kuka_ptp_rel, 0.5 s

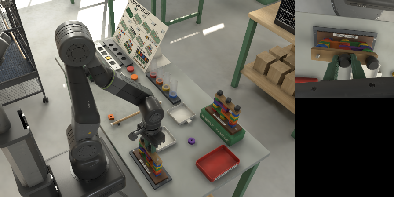R joints 10 11 125 0 44 157, 294 -109 138, 0 0 -100, -21 98 0, 24. Torso joints 464. Base. Camera -89 -707 1143, 37 60 -71, 86 -51 1

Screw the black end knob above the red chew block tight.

PTP_REL {A1 -0.14, A2 -0.06, A3 0.10, A4 0.01, A5 -0.09, A6 6.76}
GRIP(34.9)
